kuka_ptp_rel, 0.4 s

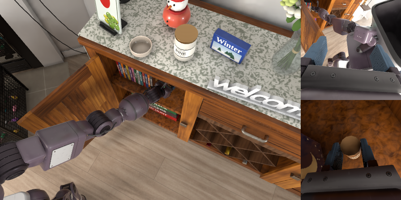R joints 58 57 70 18 -146 12 -29, 577 -950 542, 44 -74 -51, -86 -50 0, 40. L joints 107 50 11 130 -53 76 31, 498 119 1188, -30 -94 -19, -89 20 42, 94. Torso joints 19. Camera -42 -703 1805, 41 -8 -91, -29 -95 -5

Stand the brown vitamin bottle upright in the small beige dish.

R: PTP_REL {A1 -5.60, A2 -7.49, A3 -2.91, A4 16.44, A5 -10.46, A6 6.44, A7 17.22}
R: GRIP(38.7)
L: PTP_REL {A1 -0.09, A2 -0.05, A3 -0.03, A4 -0.04, A5 -0.03, A6 0.03, A7 -0.08}
